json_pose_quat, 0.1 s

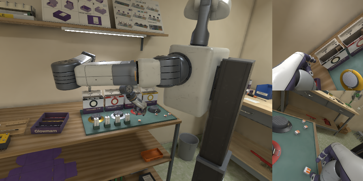R 397 -99 75, 10 -13 -99, -78 -62 0, 17, tips 15 24 124, 15 70 126, 6 43 74, -10 40 67, -21 39 60. L 653 144 252, 0 0 -100, -91 43 0, 72, tips 15 12 123, 15 -105 124, 6 -43 75, -10 -40 66, -21 -39 60. Camera -190 697 564, 60 -74 -31, -76 -64 7
{"right": {"position": [0.397, -0.099, 0.075], "rotation": [0.037, 0.898, -0.432, 0.075], "gripper": 0.017, "thumb": [0.015, 0.024, 0.124], "index": [0.015, 0.070, 0.126], "middle": [0.006, 0.043, 0.074], "ring": [-0.010, 0.040, 0.067], "little": [-0.021, 0.039, 0.060]}, "left": {"position": [0.653, 0.144, 0.252], "rotation": [0.002, -0.536, 0.844, 0.000], "gripper": 0.072, "thumb": [0.015, 0.012, 0.123], "index": [0.015, -0.105, 0.124], "middle": [0.006, -0.043, 0.075], "ring": [-0.010, -0.040, 0.066], "little": [-0.021, -0.039, 0.060]}}

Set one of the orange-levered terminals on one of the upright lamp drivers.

{"right": {"position": [0.398, -0.101, 0.067], "rotation": [0.037, 0.899, -0.430, 0.077], "index": [0.015, 0.069, 0.125], "little": [-0.021, 0.039, 0.059]}, "left": {"index": [0.015, -0.106, 0.124], "middle": [0.006, -0.044, 0.075], "ring": [-0.010, -0.040, 0.067], "little": [-0.021, -0.040, 0.060]}}
